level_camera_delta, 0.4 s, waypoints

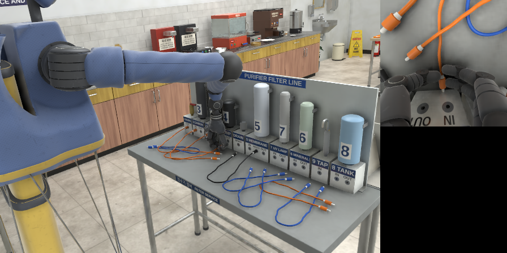R 88 786 1664, 0 100 2, -56 -2 83, 5, tips 0 -17 158, 15 5 159, -15 14 160. Camera 788, -3 36 93, 100 8 0

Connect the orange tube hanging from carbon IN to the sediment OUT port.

R501494499502502498495t500509496i500494497m500493497
